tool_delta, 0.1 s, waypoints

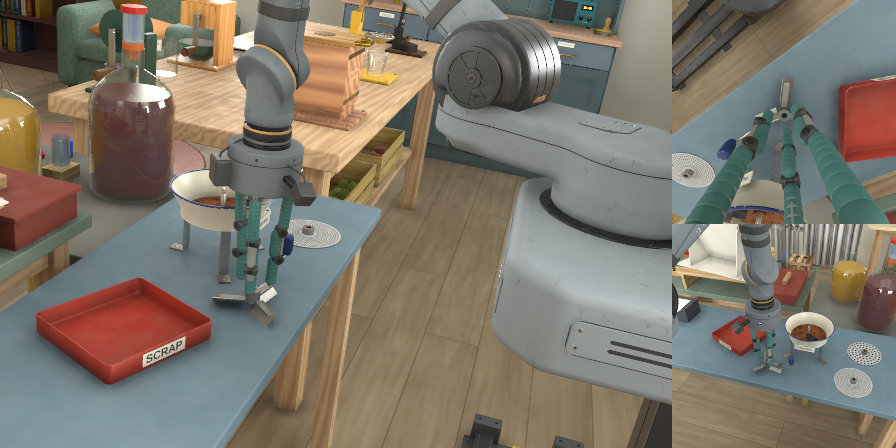R -56 500 952, 0 100 1, -13 1 -99, 34. Camera 550, 5 39 92, 99 -12 0

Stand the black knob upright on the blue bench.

R500498457500500500493
